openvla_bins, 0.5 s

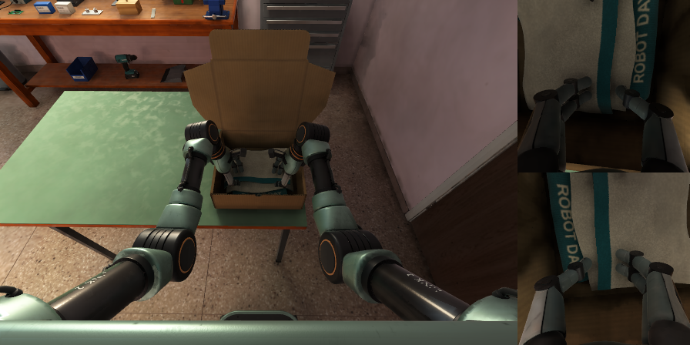R 66 16 816, -34 49 80, 4 -85 53, 34, tips 0 -26 146, 12 25 147, -12 25 147. L -74 12 816, 34 49 80, 1 85 -52, 34, tips 0 26 146, 12 -25 147, -12 -25 147. Base. Head 0 54. Camera 732, 0 -58 -81

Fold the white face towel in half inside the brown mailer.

128 128 130 128 128 128 68 128 128 128 128 128 128 128 128 128 128 129 129 128 128 128 69 128 128 128 128 128 128 128 128 128 128 128 128 128 128
